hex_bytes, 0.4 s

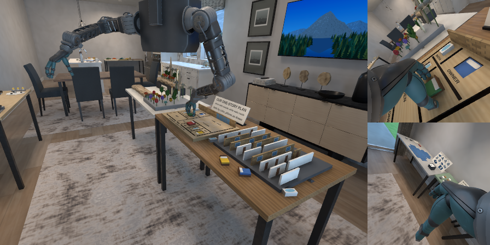R -700 160 1109, 0 100 0, -53 0 -85, 96, tips 15 -12 123, 21 106 124, 4 106 125, -13 107 122. L 69 507 1471, -3 100 -2, 46 0 -89, 67, tips 15 -6 125, 24 -87 126, 6 -88 125, -10 -40 66. Base. Camera 1366, 1 37 93, 100 -2 0

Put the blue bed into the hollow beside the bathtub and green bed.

8008008008008008000008008008008008008008008008008008008007D18186738008008004CF800800800800800800800800800800800800800800800
